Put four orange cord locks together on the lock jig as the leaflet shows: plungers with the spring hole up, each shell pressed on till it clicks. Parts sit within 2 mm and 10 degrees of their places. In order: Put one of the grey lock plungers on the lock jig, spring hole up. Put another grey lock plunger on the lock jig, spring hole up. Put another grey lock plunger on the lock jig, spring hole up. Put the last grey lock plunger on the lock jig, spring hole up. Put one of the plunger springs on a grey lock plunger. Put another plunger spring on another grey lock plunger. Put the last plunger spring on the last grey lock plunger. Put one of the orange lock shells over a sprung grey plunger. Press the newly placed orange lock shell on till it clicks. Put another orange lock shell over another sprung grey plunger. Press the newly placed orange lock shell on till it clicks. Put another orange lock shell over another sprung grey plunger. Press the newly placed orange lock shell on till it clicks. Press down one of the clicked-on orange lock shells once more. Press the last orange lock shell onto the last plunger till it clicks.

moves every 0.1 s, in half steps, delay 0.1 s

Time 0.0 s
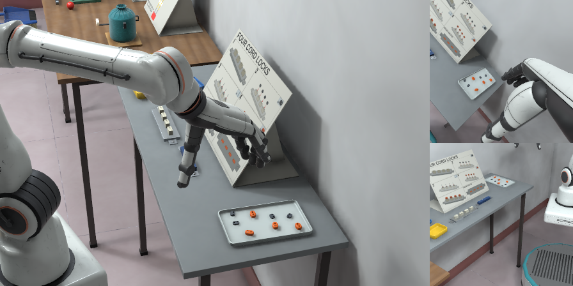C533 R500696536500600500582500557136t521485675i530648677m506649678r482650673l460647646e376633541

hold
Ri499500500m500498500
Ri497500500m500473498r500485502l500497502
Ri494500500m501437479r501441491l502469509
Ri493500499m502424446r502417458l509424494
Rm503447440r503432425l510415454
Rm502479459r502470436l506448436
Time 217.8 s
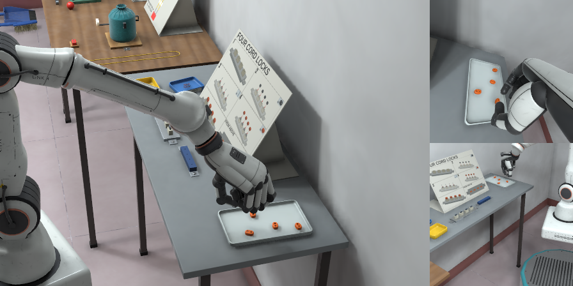C533 R519752565500600501596501473010t524544655i525589657m509561605r486557594l470555585e394645553

R507540483497504499500
R503524497
R501510502
hold
hold
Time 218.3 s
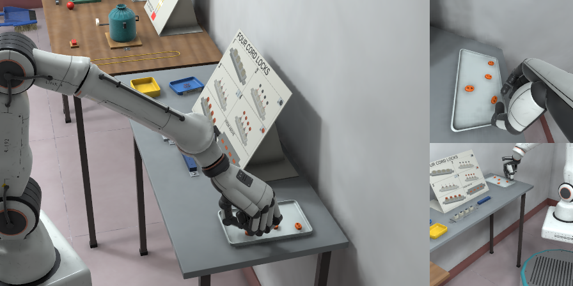C533 R521760561499600500595501470010t524544655i525589657m509561605r486557594l470555585e398646553

hold
hold
hold
R498500501
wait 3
R501500504
R504504505
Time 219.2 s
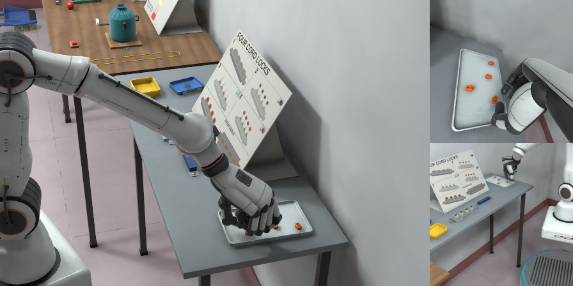C533 R520760561500600500595500470010t524544655i525589657m509561605r486557594l470555585e398646554

R504510507
R503514508
R500512506
R499510503
R500506500
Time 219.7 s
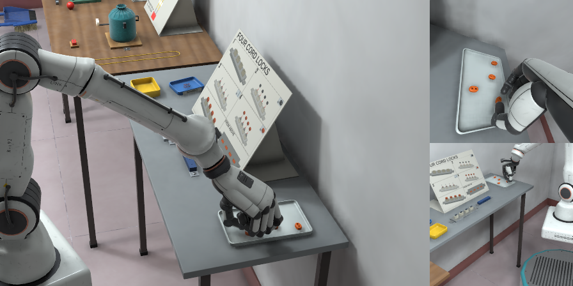C533 R521763563499600500595500470010t524544655i525589657m509561605r486557594l470555585e400646554

R500506500
hold
hold
hold
Rt500505500i501495500
hold
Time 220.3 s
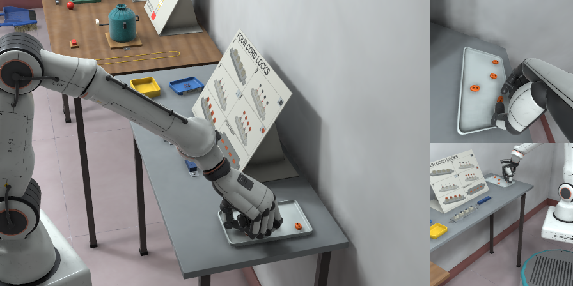C533 R521764563500600500595500470010t524544655i525589657m509561605r486557594l470555585e401646554

Ri501494500
Rt500503500i500494500
Rt500498500i500499499
Rt500500499i500498498m500500497r500500498l500500498
Rt500501498m500500496r500500496l500500496
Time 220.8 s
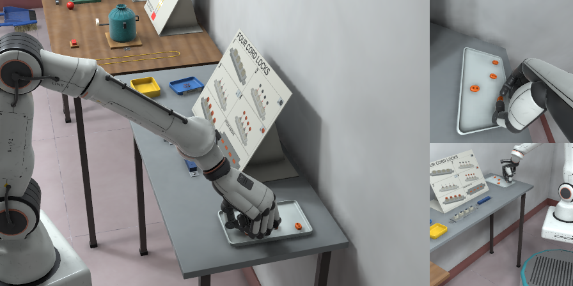C533 R521764563500600500595500470004t524547655i525584657m509562605r486557594l470555585e401646554

Rt500503499i500497499m500500495r500500496
Rm500500496r500500496l501501497
Rm500500496r500501497l501501497
Rl500501498
R499496498r500501498
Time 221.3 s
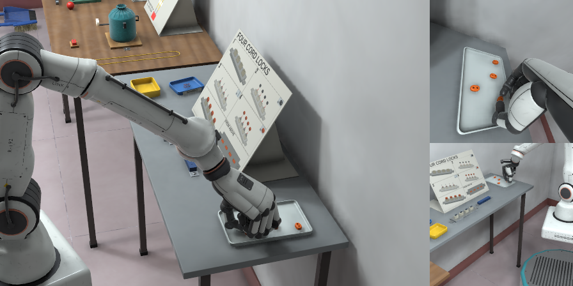C533 R521764563500600500595500470004t524547655i525583657m509562598r486557588l470556579e401646554

R499490498
R498482501
R498472501
R495456510500498500500
R488440527
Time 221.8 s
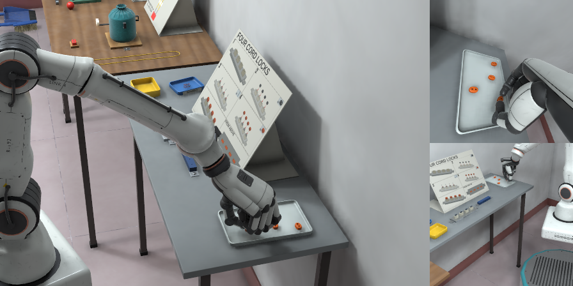C533 R521759563500600500595500470004t524547655i525583657m509562597r486558586l469557578e397646554

R475440557500494500500
R458462588500490500500
R448484610500486500500
R446496617501484502500
R446500617501482504500
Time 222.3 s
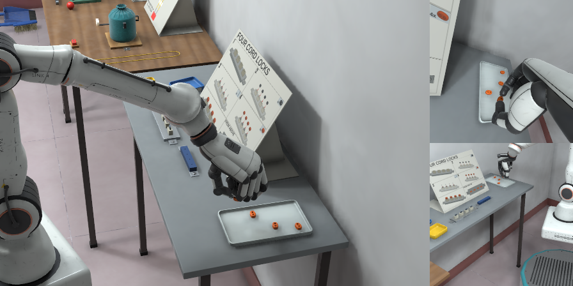C533 R512748584501600499598498478004t524547655i525583657m509562597r486558586l469557578e388645553

R445502620501482504500
R446502617503482501500
R446502617503480501500
R446502615503480503500
R446500617503480503500
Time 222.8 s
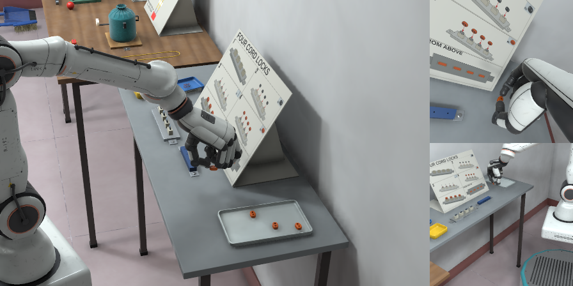C533 R497749616501600499600499495004t524547655i525583657m509562597r486558586l469557578e389645554

R446500617503480503500
R446500617503480501500
R448502615503482501500
R448502616503482503500
R447500619503482503500
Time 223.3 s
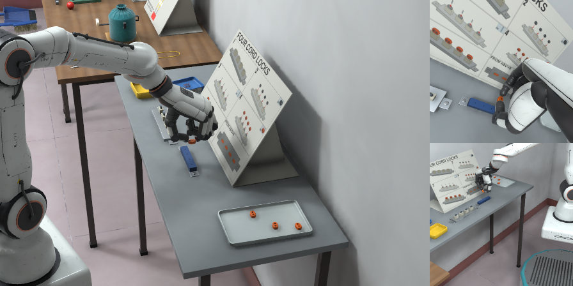C533 R483749648501600499599499512004t524547655i525583657m509562597r486558586l469557578e394646563

R448500615503484501500
R450502608503486501500
R456508595503488501500
R468514568503492501500
R483518537503494501500
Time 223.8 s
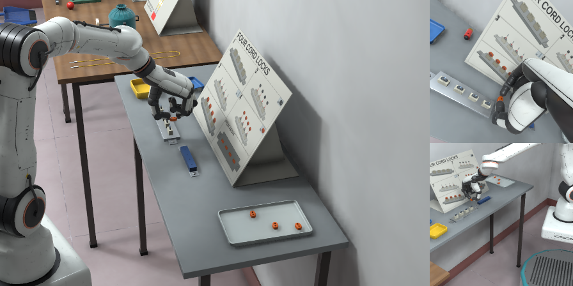C533 R470750676501600498597500524004t524547655i525583657m509562597r486558586l469557578e398650577

R494516513
hold
R499500498
R499498498503500501500
hold
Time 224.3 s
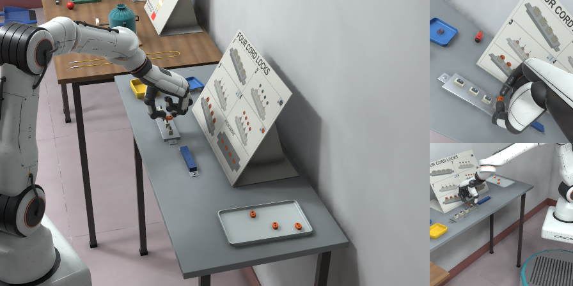C533 R468753680500600500596500526004t524547655i525583657m509562597r486558586l469557578e398650579

R501498497
R500504500488500496500
R499512503467500490500
R496518508449500487500
R495520510440500484500
